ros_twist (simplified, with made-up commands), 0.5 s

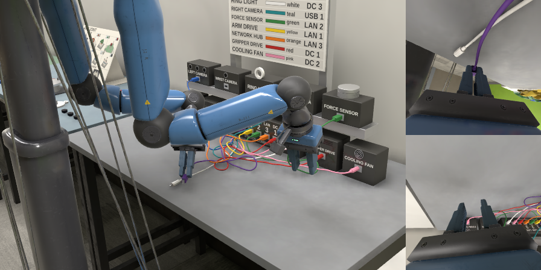R 382 -406 136, 33 10 -94, -29 96 0, 34. L 257 -80 47, -51 -43 -74, 63 -77 0, 11. Base. Camera -463 -1058 654, 58 72 -38, 76 -64 -5

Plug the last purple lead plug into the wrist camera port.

right_twist: {linear: {x: 0.000, y: 0.000, z: 0.000}, angular: {x: 0.00, y: 0.00, z: 0.00}}
right_gripper: {position: 0.034}
left_twist: {linear: {x: 0.080, y: 0.079, z: 0.120}, angular: {x: 0.01, y: 0.00, z: 1.19}}
left_gripper: {position: 0.000}
cmd_vel: {linear: {x: 0.000, y: 0.000}, angular: {z: 0.000}}
